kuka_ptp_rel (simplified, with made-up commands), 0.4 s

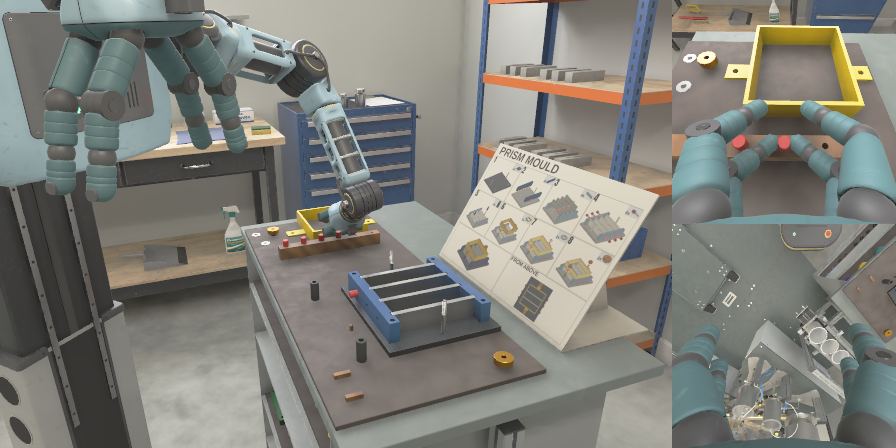R joints -43 133 60 104 -59 90 138, 429 -195 456, 0 0 -100, 0 100 0, 112, tips 19 -66 131, 19 66 131, -19 66 131, -19 -66 131. L joints 51 76 -108 90 -122 88 79, 159 588 69, -59 57 -57, 70 72 0, 29, tips 18 22 131, 19 -23 131, -19 -12 129, -19 13 129. Torso joints 890. Base. Camera 709 -457 539, -44 82 -37, 89 46 -3

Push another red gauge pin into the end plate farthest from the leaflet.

L: PTP_REL {A1 3.26, A2 6.26, A3 2.29, A4 9.57, A5 -1.16, A6 4.74, A7 -8.79}
L: GRIP(28.8)
